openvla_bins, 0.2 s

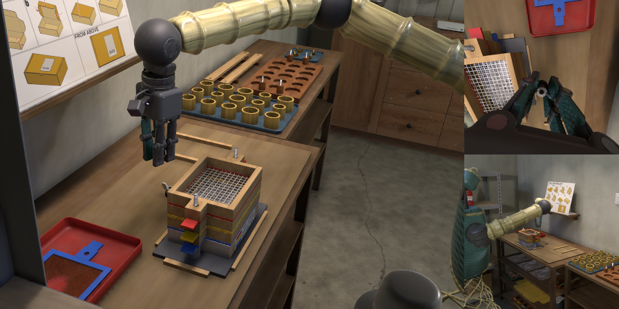R -151 -4 1009, -6 87 48, -71 -38 60, 20. Base. Camera 675, 6 -88 -48

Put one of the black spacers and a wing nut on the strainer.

143 137 105 124 186 160 0 128 128 128
